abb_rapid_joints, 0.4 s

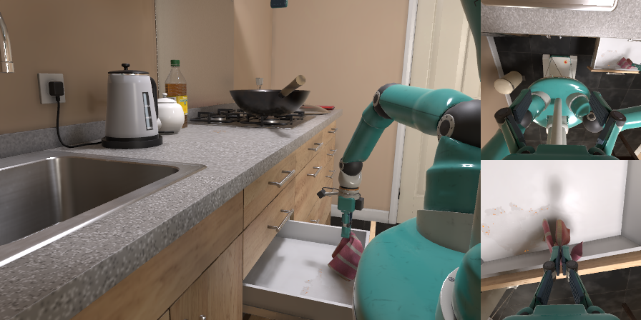R joints 66 60 67 -14 36 -45, 291 -673 610, 0 0 -100, -18 -98 0, 2. L joints -48 26 63 -14 107 45, 371 -8 1215, 0 0 -100, 0 -100 0, 96. Torso joints 501. Camera 206 532 1103, 35 -91 -21, -93 -36 0
T_ROB_R: MoveAbsJ [65.6,59.6,67.0,-14.0,35.5,-44.9], vmax, fine, tool0;
T_ROB_R: g_MoveTo 2.2;
T_ROB_L: MoveAbsJ [-47.5,25.5,62.5,-14.0,106.6,45.2], vmax, fine, tool0;
T_ROB_L: g_MoveTo 96.0;
Set_torso [501.0];

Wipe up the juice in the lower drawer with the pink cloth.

T_ROB_R: MoveAbsJ [59.5,48.3,77.7,-14.8,45.3,-34.4], vmax, fine, tool0;
T_ROB_R: g_MoveTo 0.0;
